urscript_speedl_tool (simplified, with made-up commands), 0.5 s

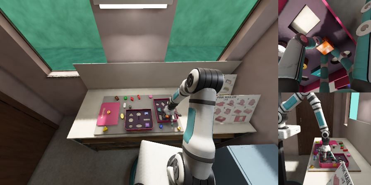R 283 867 440, 0 100 0, -100 0 4, 29, tips 0 -22 147, 103 -33 138, 13 18 147, -14 18 147, -103 -33 138. Base. Camera 921, 0 76 66, 100 0 0

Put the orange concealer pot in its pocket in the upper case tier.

speedl(in_tool([0.000, 0.001, 0.002, -0.01, 0.00, 0.01]), a=5)
rq_move(204)
set_thumb([0.000, -0.009, 0.003])
set_index([-0.006, 0.000, 0.005])
set_middle([0.001, 0.006, 0.002])
set_ring([-0.004, 0.007, 0.003])
set_little([0.010, 0.004, 0.011])
set_base([0.000, 0.000, 0.000])
